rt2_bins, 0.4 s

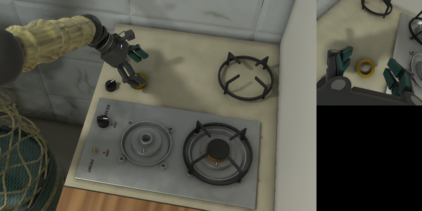R 655 205 60, 62 12 -78, 19 -98 0, 92. Camera 923 -630 1156, -14 54 -83, 97 24 0

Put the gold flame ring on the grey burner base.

0 128 128 110 130 128 130 68
